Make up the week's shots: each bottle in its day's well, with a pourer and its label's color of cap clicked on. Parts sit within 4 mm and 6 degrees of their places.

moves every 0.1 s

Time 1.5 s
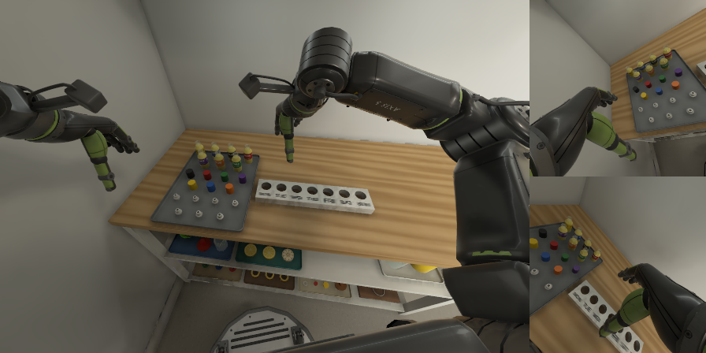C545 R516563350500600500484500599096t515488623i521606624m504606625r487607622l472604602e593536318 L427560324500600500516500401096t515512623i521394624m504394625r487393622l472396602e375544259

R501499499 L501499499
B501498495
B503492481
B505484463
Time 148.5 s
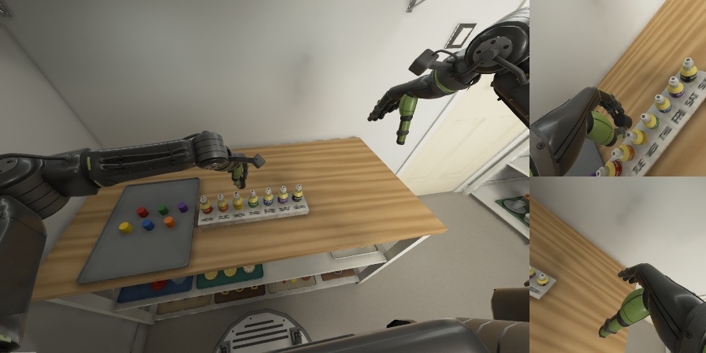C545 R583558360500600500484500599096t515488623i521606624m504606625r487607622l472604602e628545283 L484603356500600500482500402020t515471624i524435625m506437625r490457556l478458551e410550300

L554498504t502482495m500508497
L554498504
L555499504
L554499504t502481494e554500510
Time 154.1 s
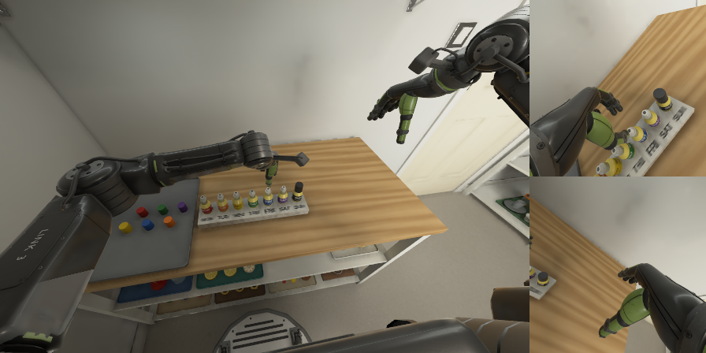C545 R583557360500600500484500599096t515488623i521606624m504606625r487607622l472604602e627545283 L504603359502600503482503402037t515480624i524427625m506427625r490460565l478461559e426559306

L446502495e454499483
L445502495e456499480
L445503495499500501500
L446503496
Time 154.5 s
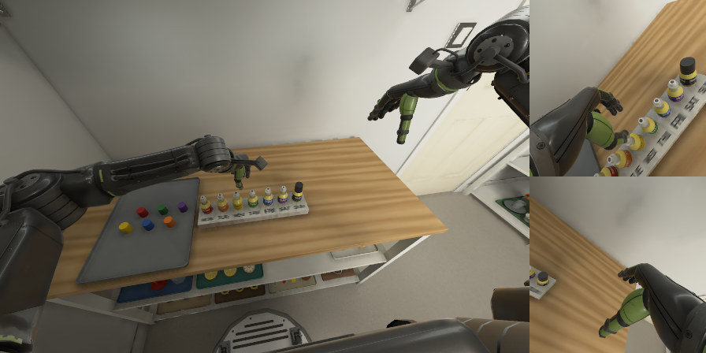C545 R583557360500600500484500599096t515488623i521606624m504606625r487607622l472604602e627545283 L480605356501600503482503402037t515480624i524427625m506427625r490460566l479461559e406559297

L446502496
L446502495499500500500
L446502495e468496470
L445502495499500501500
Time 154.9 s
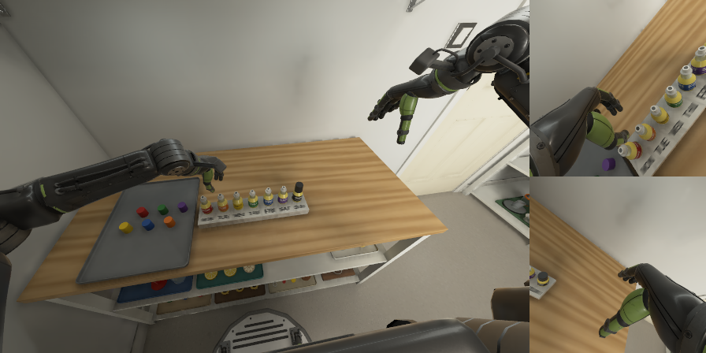C545 R583557360500600500484500599096t515488623i521606624m504606625r487607622l472604602e628545283 L457606354501600501482502402037t515480624i524427625m506427625r490460566l479461559e390559284

L445502496
L446503496
L445504495
L452513495
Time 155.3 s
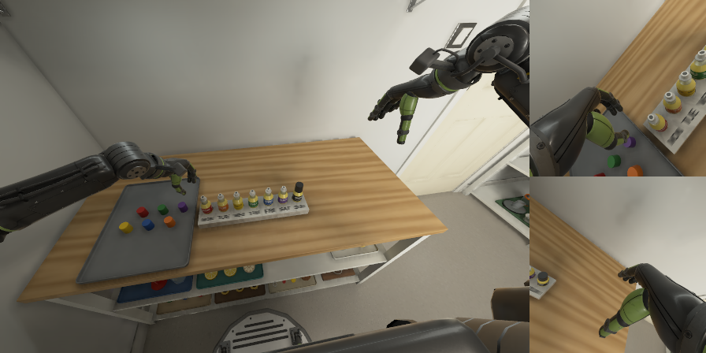C545 R583557360500600500484500599096t515488623i521606624m504606625r487607622l472604602e628545283 L434608353501600501482501402037t515480624i524427625m506427625r490460566l479461559e380558270

L465528496499500501500e492505484
L480536497
L492531499
L498521499
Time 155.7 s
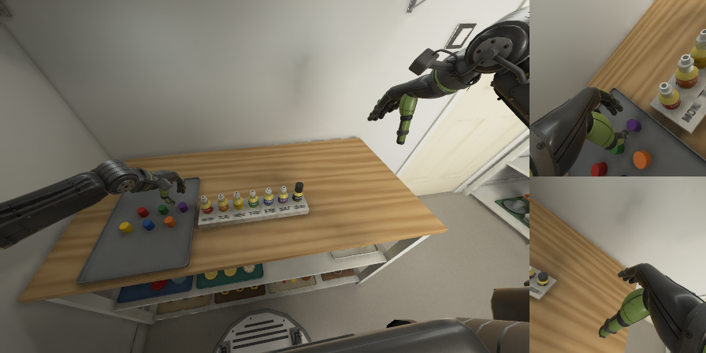C545 R583557360500600500484500599096t515488623i521606624m504606625r487607622l472604602e628545283 L424620352500600500482500402037t515480624i524427625m506427625r490460566l479461559e378562265

L500508499
hold
hold
L500507498
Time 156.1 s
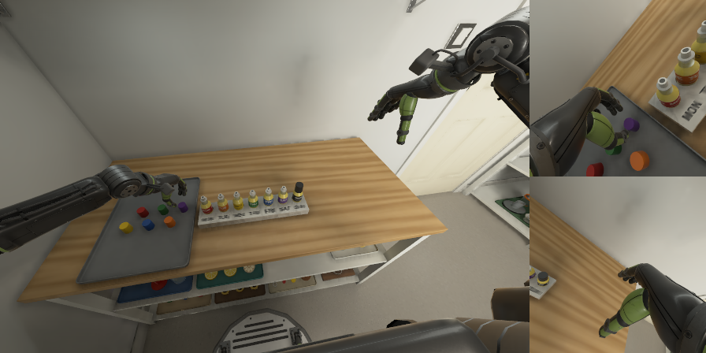C545 R583558360500600500484500599096t515488623i521606624m504606625r487607622l472604602e628545283 L424623352500600500482500402037t515480624i524427625m506427625r490460566l479461559e378563265

L500515498
L500517497
L499514498t500495500i500506500m500505500
L499513498t500498500i500501500m500501500
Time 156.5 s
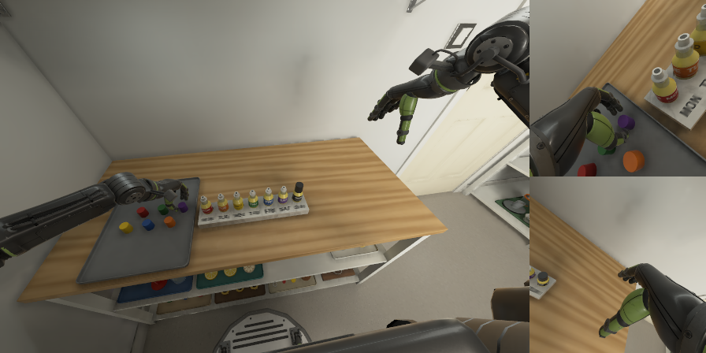C545 R583558360500600500484500599096t515488623i521606624m504606625r487607622l472604602e628545283 L424629351500600500482500402037t515479624i524427625m506427625r490460566l479461559e379566265

L500511499t500489498i500505499m500504499r500500499l500500499
L500505499t500497500i500505500m500504500r500500501l500500501
L500501499i500504500
Lt500503501i500501500m500503501r500500501l500500501
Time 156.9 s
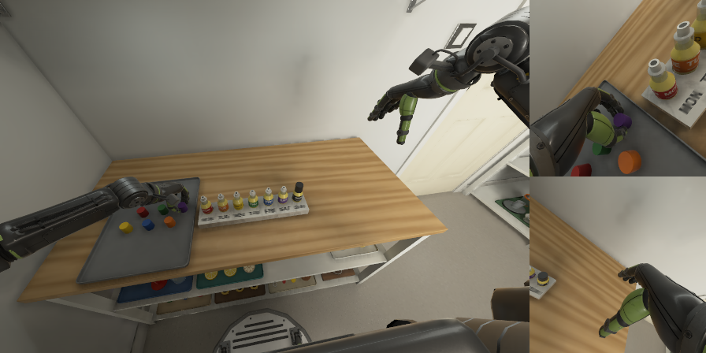C545 R583558360500600500484500599096t515488623i521606624m504606625r487607622l472604602e628545283 L424633351500600500482500402025t515473623i524433625m506432625r490460566l479461559e379567265

Lt500503501i500497500m500504501
Lt500495499i500503499m500502499r500500499l500500499
Lt501483496i499509498m500506497r500500497l501500498
Lt502473491i498515496m499510495l501500497
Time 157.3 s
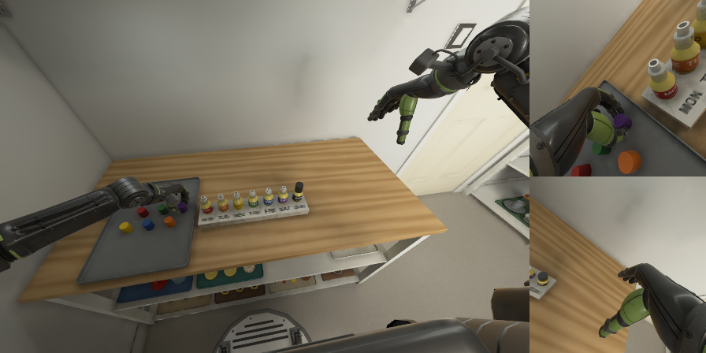C545 R583558360500600500484500599096t515488623i521606624m504606625r487607622l472604602e628545283 L424633351500600500482500402022t515472624i524435625m506435625r490460565l479461559e379567265

Lt502478493i498512497r500500497
L500496499i498513497m500511496r500500497l501500497
L500485499t503479493i498513496r500500497
L502471500t503478492m500511496r500500497l501500498
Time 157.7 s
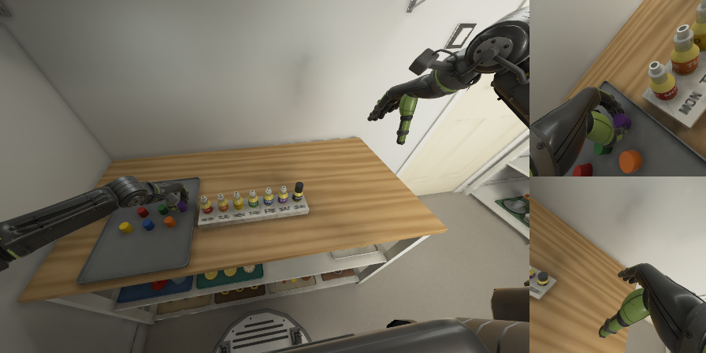C545 R583558360500600500484500599096t515488623i521606624m504606625r487607622l472604602e628545283 L424632351500600500482500402020t515471624i524436625m506436624r490460562l479461556e379566265

L508459500t503477492i498513496r500500497l500500498e498483503
L514452501t503476492l500500498e501481508
L524455501t503476491m500512495r500499497l500500498e504484512
L534461502i498514495l500499498
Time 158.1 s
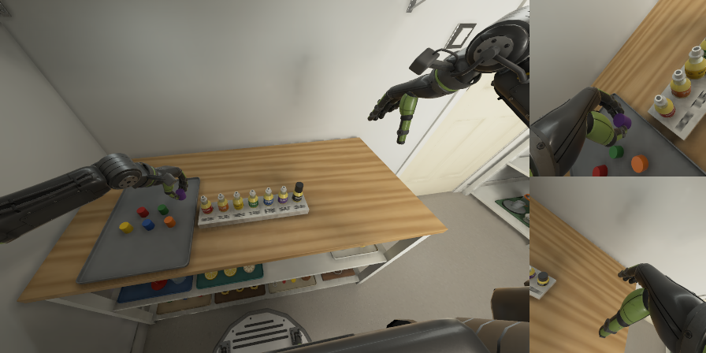C545 R583557360500600500484500599096t515488623i521606624m504606625r487607622l472604602e628545283 L430613352500600500482500402020t515471624i523436625m506436625r490460559l479461553e379559268

L543470503t503476492i498513496m500511496
L547479503t503478492r500499499
L551488502
L551494502t503479493i498512496m499510496r500499499l500499499e528499533
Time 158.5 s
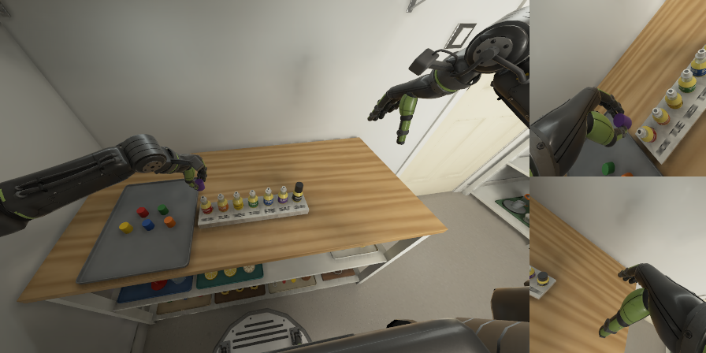C545 R583558360500600500484500599096t515488623i521606624m504606625r487607622l472604602e628545283 L450603353500600500482500402020t515471624i524436625m506436625r490459557l479460552e387557280

L552497502t502480493r500499499e530499532
L552498503t502481494i499511496m500509496e534499532
L552499503t502482494r499498499l500499500e535501529
L552498502501500499500e540502528
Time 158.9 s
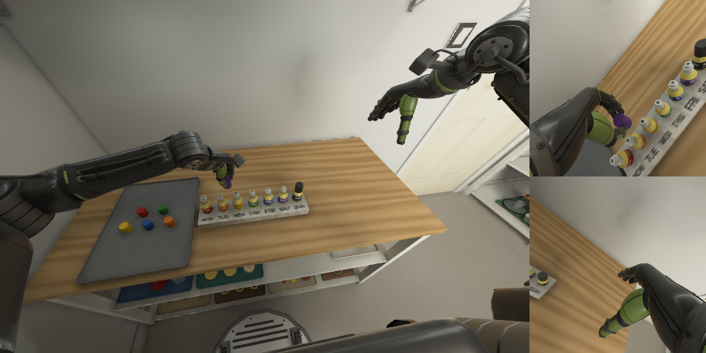C545 R583558360500600500484500599096t515488623i521606624m504606625r487607622l472604602e628545283 L473603355499600500482500402020t515471624i524436625m506436625r490458556l478459551e401557294

L552499502e540500525
L551500502t503478493i498512497m499509496
L551498502t503476492i497513496m499510496
L552498502m499511496
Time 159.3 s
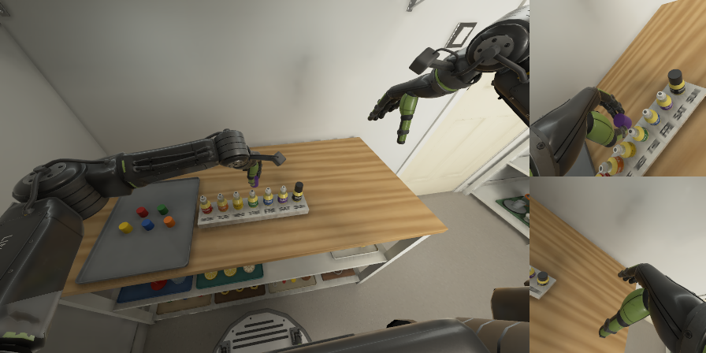C545 R583557360500600500484500599096t515488623i521606624m504606625r487607622l472604602e627545283 L493603357500600500482500402020t515471624i524436625m506436625r490457556l478458551e420557304

L551499502
L548500501t503477492m500510496e548498511
L535503501
L521506500t503479493i498512496m500509496
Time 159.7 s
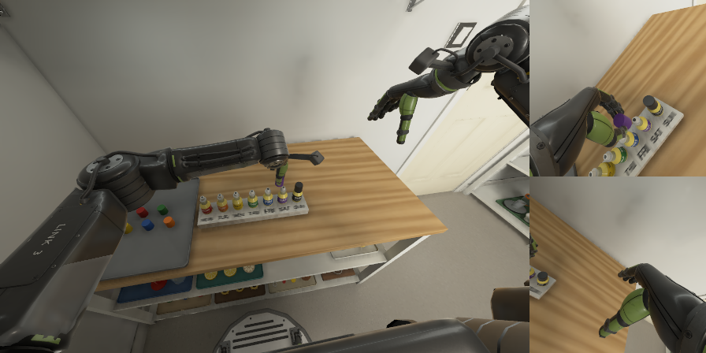C545 R583557360500600500484500599096t515488623i521606624m504606625r487607622l472604602e627545283 L515604359499600500482500402020t515471624i523436625m506436625r490457556l478458551e438557309

L509505499
hold
L499499499i499512496
Lt502479493
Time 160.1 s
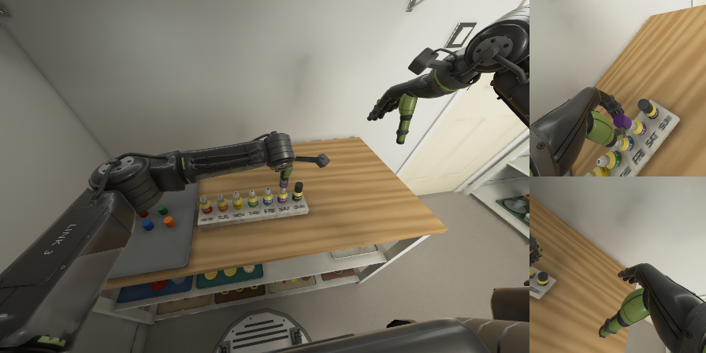C545 R583557360500600500484500599096t515488623i521606624m504606625r487607622l472604602e627545283 L518605359500600500482500402020t515471624i523436625m506436625r490457556l478458551e440558309

L499500499
L499504499500500498500
L499508499500500496500
L499510498501500496500
